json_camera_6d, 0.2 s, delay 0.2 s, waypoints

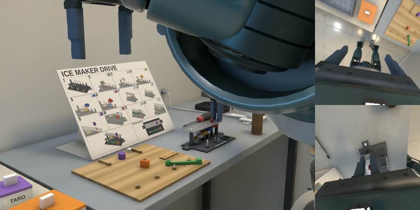R 216 45 1224, 0 98 22, 72 15 -68, 15. L -89 -93 557, 1 98 21, 51 -19 84, 110. Base. Camera 1226, -1 -98 -21
{"right": {"position": [0.216, 0.045, 1.224], "rotation": [0.697, -0.158, 0.700, 0.717, 0.148, -0.681], "gripper": 0.015}, "left": {"position": [-0.089, -0.093, 0.557], "rotation": [-0.863, -0.099, 0.496, 0.505, -0.187, 0.842], "gripper": 0.110}, "base": [0.000, 0.000, 0.000]}

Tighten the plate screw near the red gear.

{"right": {"position": [0.215, 0.045, 1.223], "rotation": [0.659, -0.167, 0.734, 0.753, 0.141, -0.643], "gripper": 0.015}, "left": {"position": [-0.089, -0.092, 0.557], "rotation": [-0.863, -0.099, 0.496, 0.505, -0.187, 0.843], "gripper": 0.110}, "base": [-0.001, 0.000, 0.000]}
